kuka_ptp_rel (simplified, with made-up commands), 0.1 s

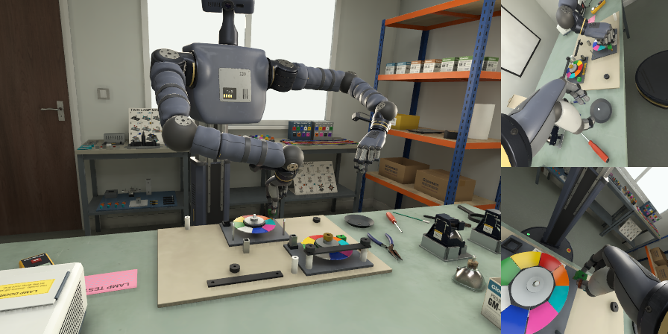R joints 58 10 -91 82 96 -81 -96, 339 40 63, 1 1 -100, -96 27 0, 4, tips 15 34 124, 15 62 125, 6 45 63, -10 42 56, -22 42 51. L joints 60 88 -80 107 119 -51 -69, 401 370 187, 0 0 -100, -34 94 0, 35, tips 15 -22 124, 24 -71 126, 6 -72 125, -10 -40 66, -21 -39 59. Torso joints 778. Base. Camera 1148 -489 444, -85 47 -24, 47 88 3

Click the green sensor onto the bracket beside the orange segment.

R: PTP_REL {A1 -0.07, A2 -0.01, A3 0.00, A4 -0.15, A5 -0.05, A6 -0.01, A7 -0.13}
R: GRIP(0.0)
L: PTP_REL {A1 -0.02, A2 0.01, A3 -0.01, A4 -0.07, A5 0.09, A6 -0.01, A7 -0.12}
L: GRIP(34.2)
